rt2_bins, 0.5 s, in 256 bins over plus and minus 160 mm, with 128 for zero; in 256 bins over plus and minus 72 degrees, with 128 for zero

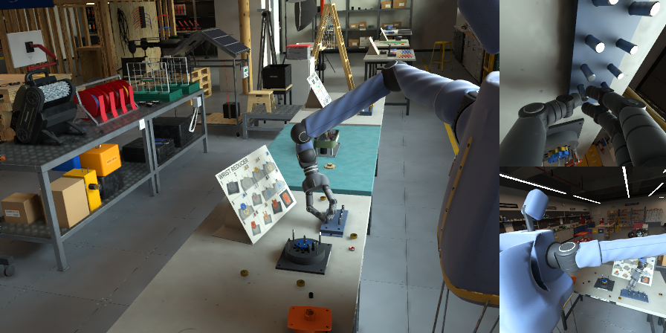R 555 -539 50, -38 38 -85, -93 -13 36, 2, tips 0 -13 176, 15 13 179, -15 9 177. Base. Camera 282 1134 871, 31 -89 -33, -95 -31 -5

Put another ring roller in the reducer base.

0 128 128 145 128 128 128 255 128 128 128 128 128 128 128 128 128 128 128 128
